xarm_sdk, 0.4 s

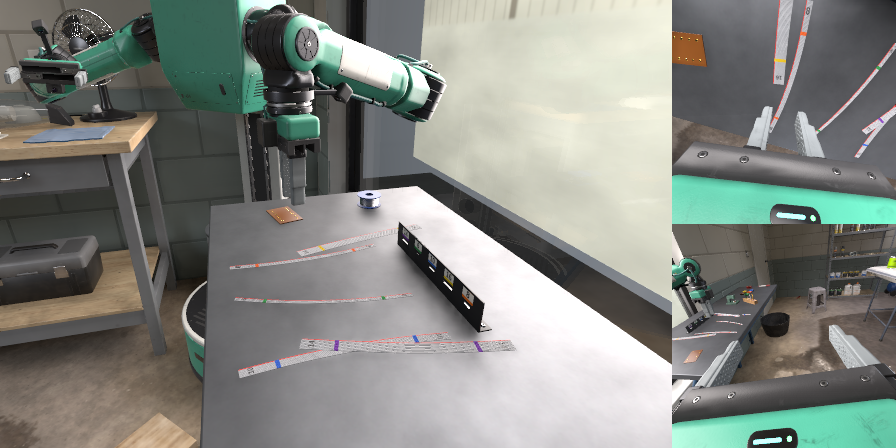R 512 -65 1110, 60 79 -10, 80 -60 9, 110. L 511 565 966, 0 -1 -100, 58 82 -1, 30. Camera 983 912 1173, -79 -46 -41, -50 87 -1
right.set_servo_cartesian([511.6, -64.8, 1110.0, 138.5, -82.3, 94.3])
right.set_gripper_position(850)
left.set_servo_cartesian([511.1, 564.8, 966.2, -179.5, 0.1, 144.8])
left.set_gripper_position(228)

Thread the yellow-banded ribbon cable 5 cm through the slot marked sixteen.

right.set_servo_cartesian([511.9, -64.8, 1109.9, 138.1, -82.4, 94.8])
left.set_servo_cartesian([482.4, 571.7, 935.5, -179.3, 0.0, 147.7])
